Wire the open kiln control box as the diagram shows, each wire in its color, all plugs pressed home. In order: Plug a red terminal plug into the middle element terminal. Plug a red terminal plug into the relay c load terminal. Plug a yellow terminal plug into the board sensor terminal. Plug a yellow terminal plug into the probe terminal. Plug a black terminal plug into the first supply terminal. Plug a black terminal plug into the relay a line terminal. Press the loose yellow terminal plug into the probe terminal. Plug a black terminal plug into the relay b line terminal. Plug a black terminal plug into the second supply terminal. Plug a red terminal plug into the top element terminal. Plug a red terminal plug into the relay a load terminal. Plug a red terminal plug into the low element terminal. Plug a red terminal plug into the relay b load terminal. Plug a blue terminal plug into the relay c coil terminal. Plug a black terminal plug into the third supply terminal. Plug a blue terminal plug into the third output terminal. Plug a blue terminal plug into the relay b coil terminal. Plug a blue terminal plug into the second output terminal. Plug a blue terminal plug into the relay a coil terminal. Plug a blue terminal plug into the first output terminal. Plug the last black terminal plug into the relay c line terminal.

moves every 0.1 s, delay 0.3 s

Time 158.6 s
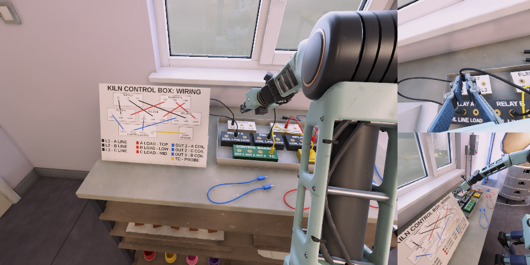C539 R550616429489570570599504511011e544520308

hold
hold
R500500500
hold
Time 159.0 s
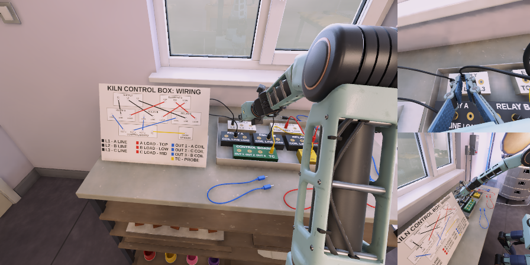C539 R550624430491570570599501512011e548523311

R503502500
R505504500501500499500
R504505500
R502504500
R500504500
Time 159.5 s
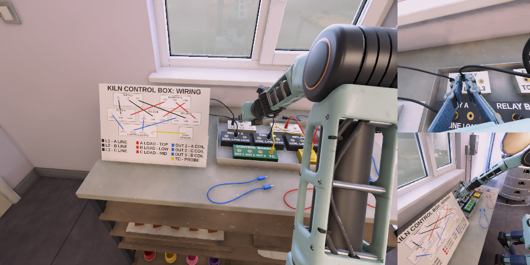C539 R550625430492571570599500512011e549523311

R499504500
R500504500
R500504500
hold
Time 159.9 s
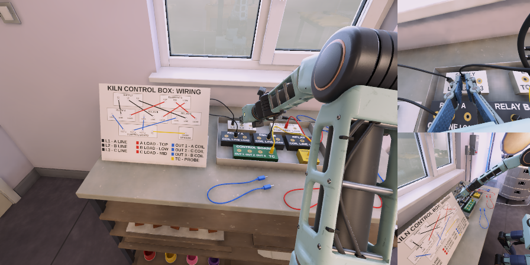C539 R551627430492570571599499512011e552524311

hold
hold
R500507501
R500510501
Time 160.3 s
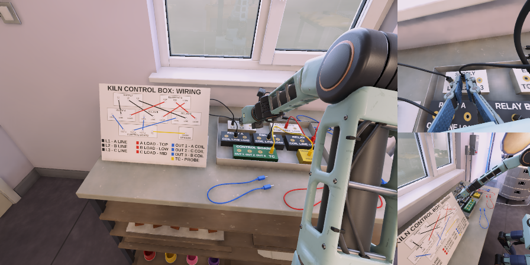C539 R551628430492570571599500511011e554524311

R500512501
R500514501
hold
hold
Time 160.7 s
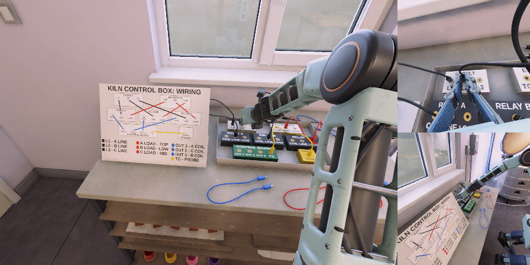C539 R551628430492570571599499511011e556525312

R500506500
R501502500e478496503
R501500500e477495503
R500499500499500500500
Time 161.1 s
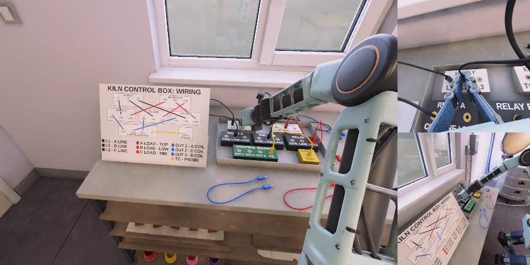C539 R551630430492569572599499512011e560527312

hold
hold
hold
R500500500500500500510
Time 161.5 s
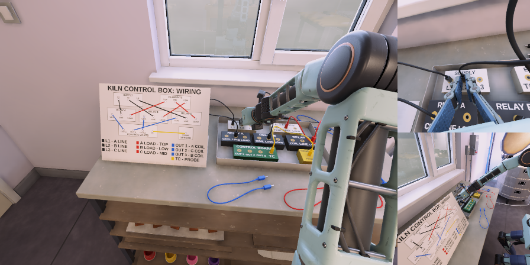C539 R551630430491570571599500512011e554525312

R500500500500500500506
hold
R500500499
R501497496
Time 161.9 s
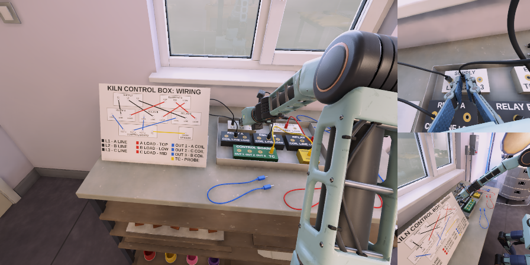C539 R551630430491570571599500512013e554525312

R501493493
R502487487
R502483482
R503477477
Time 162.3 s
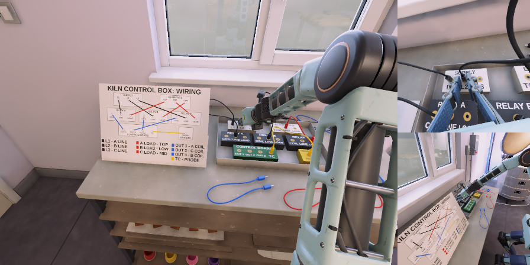C539 R551629429492570571599500512017e554525311

R502474473
R503470469
R504468467
R504466467
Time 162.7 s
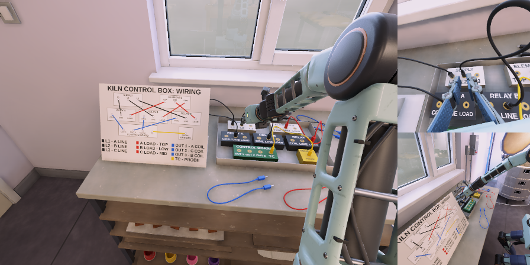C539 R552620420492570571599500512017e550516300

R504465470
R505462479500501502500
R508459488500504506500
R514463493501509514500
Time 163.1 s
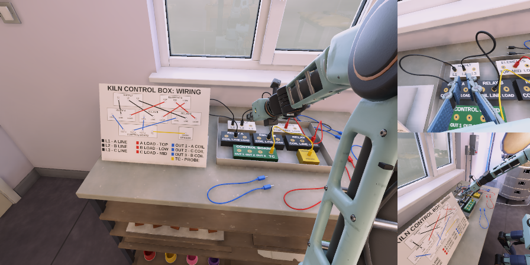C539 R554606407492570571599500512017e543507284

R519466493502514522500
R524474491502516526500
R525480491502516526500
R526485492501516527500
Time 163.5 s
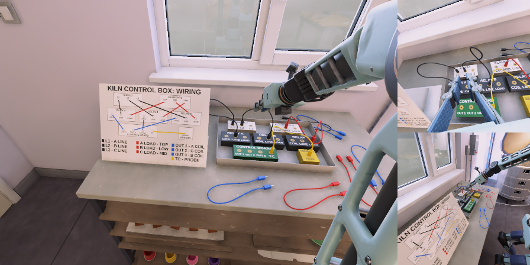C539 R559589401489567573599515502017e542505274

R527488492500516527500
R528491491499516526500
R528494491498516526500
R529496491498516527500
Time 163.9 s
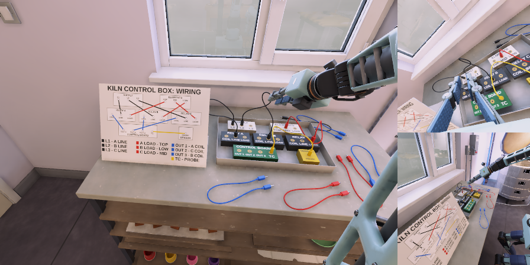C539 R569581397481560578583552480017e544504272

R529499492497516526500
R530501491496516526500
R529502492496516526500
R530504491495516526500
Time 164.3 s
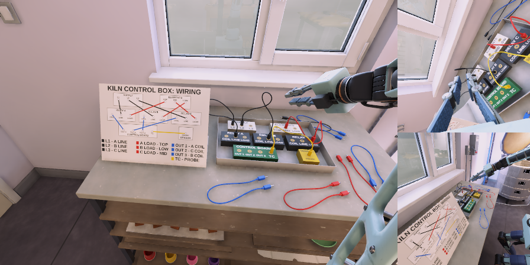C539 R582578393478554581549578462017e548505274

R530505491494516525500
R530507491494517525500
R530509492494518524500
R531512491493518524500
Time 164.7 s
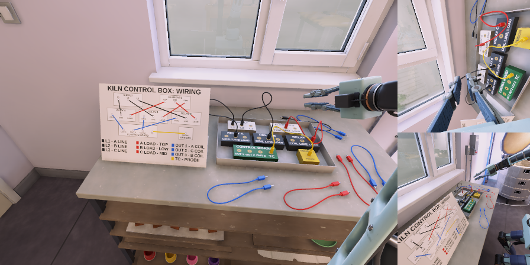C539 R593579390477551583511586450017e551507277

R530512492493518524500
R531515492493519523500
R530517492493520523500
R530519491492521522500
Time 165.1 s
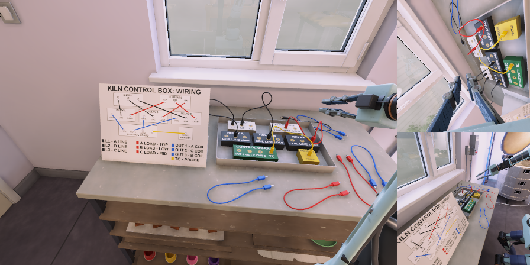C539 R608584385480552583461574445017e558509282

R529522492492521521500
R529526492493523520500
R528528493493523519500
R527533493493524518500
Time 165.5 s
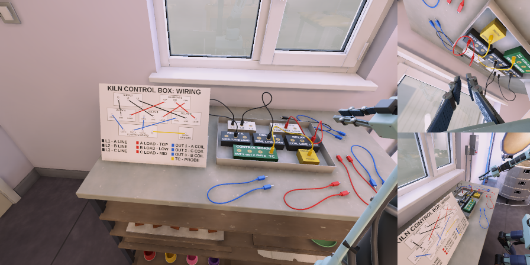C539 R621591382487555582424548456017e563513287

R526538493494525517500
R523546493495526516500
R520551495496525513500e508515521
R514550497496519509500
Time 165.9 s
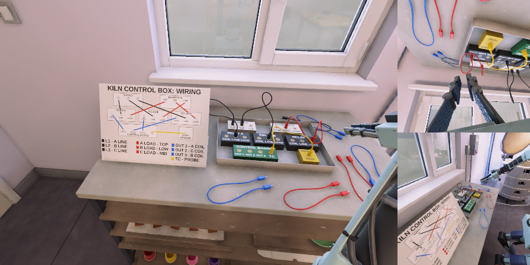C539 R632603379497560580405523479017e566515290

R508544498498513506500
R504532498
R501522499499502500500
R500511500
